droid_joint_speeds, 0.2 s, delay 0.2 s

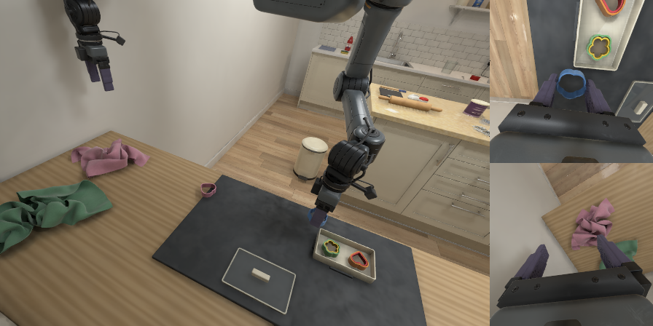R joints 73 64 -92 86 -73 -6 111, 464 -455 262, 0 0 -100, 0 100 0, 94. L joints -21 -8 30 106 -40 -82 -70, 256 347 80, 0 -1 -100, 98 20 0, 54. Torso joints 702. Base. Camera 760 420 570, -65 -47 -60, -65 75 12

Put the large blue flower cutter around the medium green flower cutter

[0.00, 0.00, 0.00, 0.00, 0.00, 0.00, 0.00, 0.00, 0.19, 0.24, 0.10, -0.43, 0.08, 0.17, -0.02, 0.53, 0.000, 0.000, 0.000, 0.00]
